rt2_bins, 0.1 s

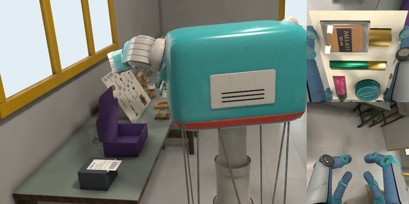R 523 -300 350, 74 15 -66, 32 -94 14, 36, tips 0 -24 123, 25 0 123, 0 25 123, -25 0 123. L 525 158 215, 1 -1 -100, -73 68 -2, 126, tips 0 85 116, 85 0 115, 0 -84 116, -84 0 116. Base. Camera -1075 278 685, 95 -1 -31, -4 -100 -8

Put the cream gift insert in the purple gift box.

0 128 128 128 128 128 128 182 128 128 128 128 128 128 128 128 128 128 128 128 128 128 128 128 128 128 0 128 128 128 128 128 128 128 128 128 128 128 128 130 130 116
